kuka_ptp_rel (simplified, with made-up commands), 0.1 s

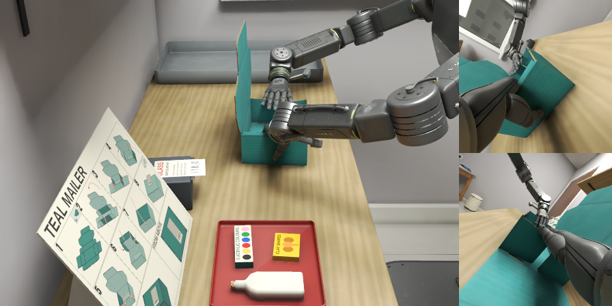R joints 47 46 -62 79 130 -56 -78, 509 -129 20, -4 48 -88, 17 87 47, 23, tips 41 88 64, 22 120 81, 3 128 87, -15 122 82, -34 105 69. L joints 73 48 -94 88 125 -39 -83, 535 119 30, 24 -21 -95, 7 98 -20, 10, tips 13 -34 102, 19 -55 105, 3 -56 105, -10 -57 102, -23 -58 92. Torso joints 681. Camera 569 1424 719, 5 -88 -46, -100 -5 -3

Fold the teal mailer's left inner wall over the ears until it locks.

R: GRIP(24.5)
R: SET_little({little_x 1.0, little_y -1.5, little_z 1.5})
L: GRIP(0.0)
L: SET_thumb({thumb_x 0.1, thumb_y 0.0, thumb_z -1.0})
